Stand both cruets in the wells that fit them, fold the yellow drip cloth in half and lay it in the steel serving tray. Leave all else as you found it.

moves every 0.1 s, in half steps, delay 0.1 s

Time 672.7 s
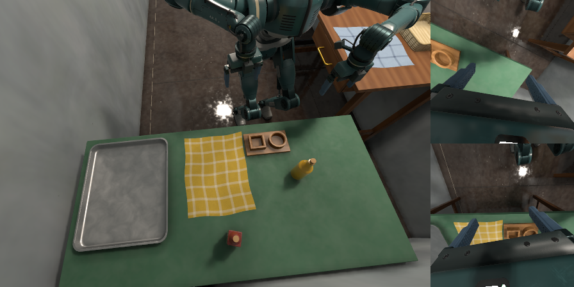C565 R521653386500600501595500530110e463596434 L611653375500600500595500530110e664611426

hold
R500496500 L500496500
R500486500e500486500 L500486500e500486500
R500472500e500470500 L500472500e500472500
R500458500e500458500 L500458500e500458500
R500450500e501454502 L500450500e498454501
R500446500e501454502 L500446500e498452501
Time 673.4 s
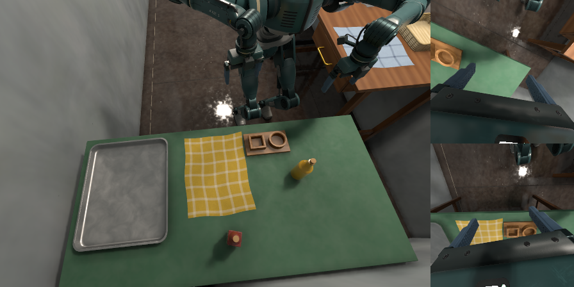C565 R521647386500600501595500530110e464589435 L611647375500600500595500530110e664603426

R500452500e500456500 L500452500e498454501
R500458500e500458500 L500458500e500456500
R500460500e500458500 L500460500e500458500
R500458500e500458500 L500458500e500460500
R500458500e500458500 L500458500e500458500
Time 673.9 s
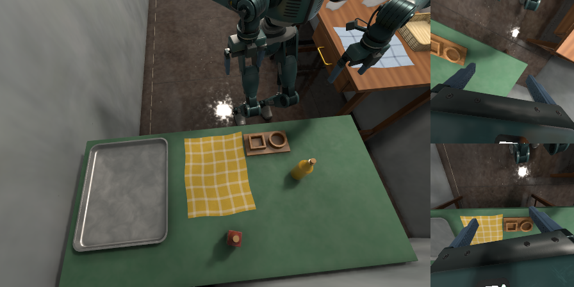C565 R521634386500600501595500530110e464577435 L611634375500600500596500530110e664592426

R500460500e500458500 L500460500e500460500
R500460500e500458500 L500460500e500458500
R500458500e500458500 L500458500e500458500
R500460500e500460500 L500460500e500460500
R500464500e500462500 L500462500e500462500
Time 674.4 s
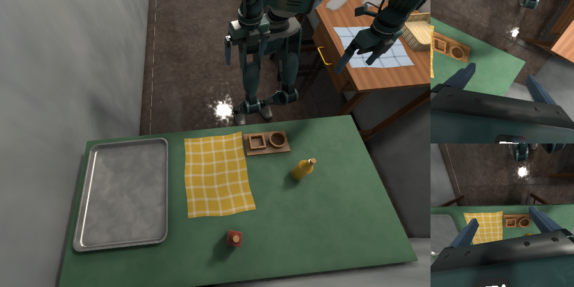C565 R521623386500600501595500530110e464566435 L611623375500600500596500530110e664581426

R500472500e498466499 L500472500e502466499
R500484500e497476497 L500484500e502476499
hold
R500500500
hold
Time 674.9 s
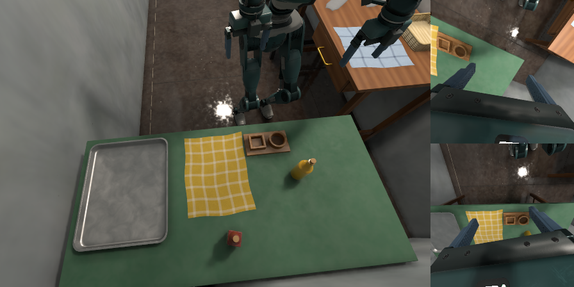C565 R521619386500600501595500530110e463561434 L611619375500600500596500530110e664576426

hold
hold
R499498498
R498500492498500499500
R496500485493498498500
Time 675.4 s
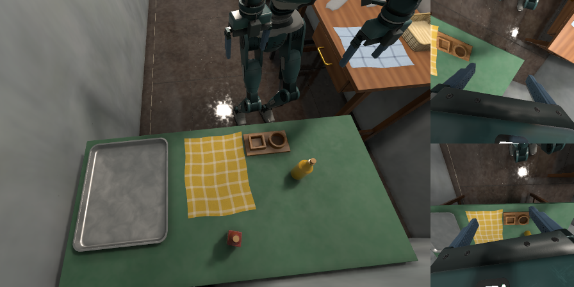C565 R521618385500600500595500530110e463562434 L611618375500600500595500530110e664576426

R493500473487496497500e495506505
R489498459482494496500e494506508
R486498448478494495500e490512509
R482496439472492495500e488518509
R477494428466490497500e484522510
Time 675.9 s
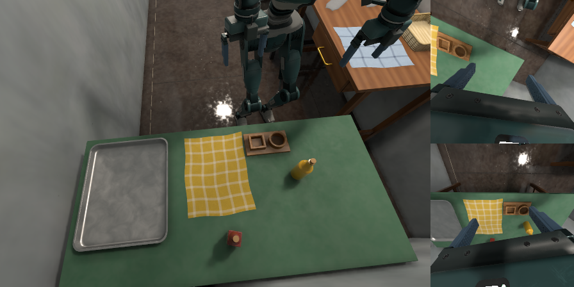C565 R518618374505598483594502535110e461564436 L611619375500600500595500530110e664576426

R470490419462488498500e484526510
R466484412459486500500e484526510
R461480407453482504500e482534511
R456474404448480507500e482538511
R453470401445478512500e484540508
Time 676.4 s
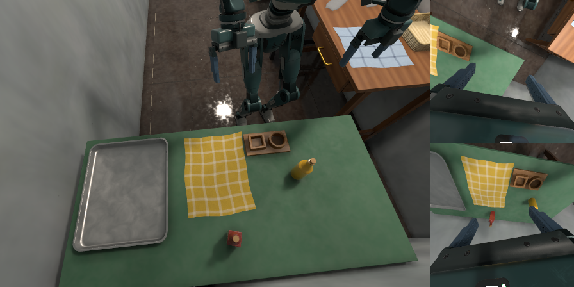C565 R509614351509585448587518545110e457572438 L611618375500600500595500530110e664576426

R451464401443476519500e486542504
R452460405443476527500e487548499
R456456410441474534500e489548499
R461454415440472540500e493546496
R471452423440470547500e496548491
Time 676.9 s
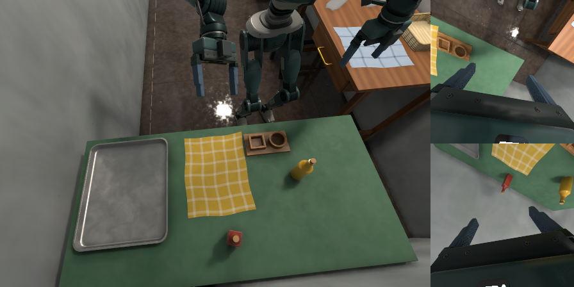C565 R497603327509551414566561544110e454584438 L611619375500600500595500530110e664576426

R484456432440468555500e498552484
R501458440440466563500
R522462449442466569500
R543470458443466573500
R564478467442464579500e513548463
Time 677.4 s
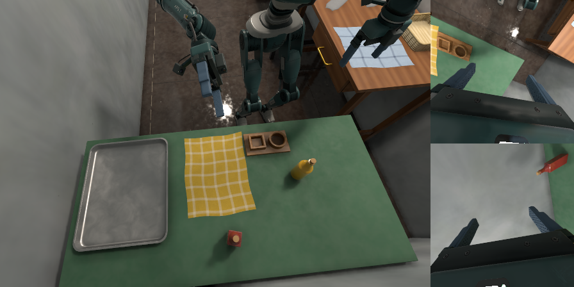C565 R500593312522509403508599511110e455597433 L611618375500600500595500530110e664576426

R583488478441462584500e517536462
R603500490442458588500
R618518500443456589500
R627530510441454592500
R630548522441452592500
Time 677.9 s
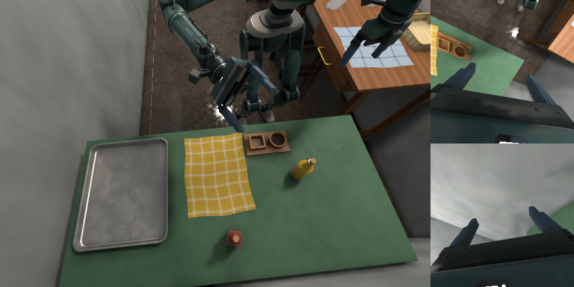C565 R527595311560492420444567452110e461604422 L611618375500600500595500530110e664576426

R625562529443450591500
R617580535444448593500
R601590540445446591500e535496454
R585600540448444592500e536488455
R559600536451444589500e536482457
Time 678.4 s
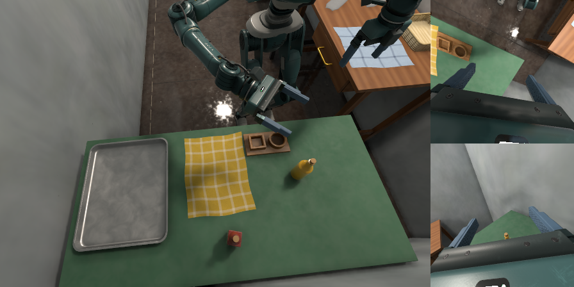C565 R555616320587522455458483411110e470605410 L611619375500600500595500530110e664576426

R537604532453444589500e537480459
R513598526458446585500e534474464
R490590517464446582500e533472469
R469576508467448581500e535470468
R454564500473454577500e532470473
